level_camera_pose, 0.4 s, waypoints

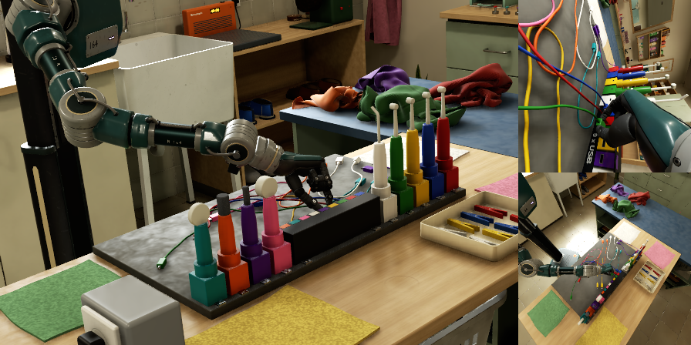R 80 648 1561, 45 81 -38, 77 -13 63, 3, tips 16 35 124, 17 60 125, 7 45 63, -10 42 56, -22 42 51. Base. Camera 710, -3 34 94, 100 8 0
R520662640545581462577487563003t500500500i500500500m500500500r500500500l500500500 B500500500

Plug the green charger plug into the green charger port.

R520662640545581462577487563000t504527488i504473487l501499501
